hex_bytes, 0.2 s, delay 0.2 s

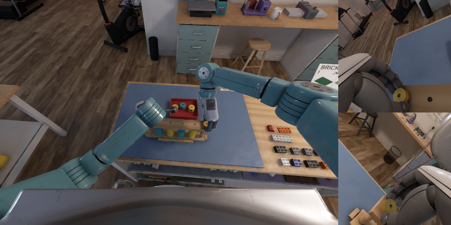R 165 529 299, -1 100 0, 8 0 -100, 22, tips 15 27 124, 24 65 126, 7 64 125. L -99 528 321, 0 100 1, 56 1 -83, 25, tips 15 -25 124, 24 -65 125, 6 -65 125. Base. Head 0 56. Camera 688, 0 83 56, 100 0 0

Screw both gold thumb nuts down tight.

8018008047FE80DA7BF578199037A17ED78A7D37F97907D280B7FD8007E77FEA5EF568087D07E67FA8197F97FA8187F8800800800800800
